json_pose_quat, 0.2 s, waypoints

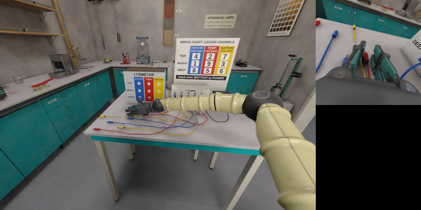R 841 279 884, 19 92 -35, 98 -20 0, 25. Base. Camera 141 9 1318, 88 9 -47, 10 -99 0
{"arm": {"position": [0.841, 0.279, 0.884], "rotation": [0.361, -0.638, -0.519, -0.440], "gripper": 0.025}, "base": [0.000, 0.000, 0.000]}

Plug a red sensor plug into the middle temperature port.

{"arm": {"gripper": 0.000}}
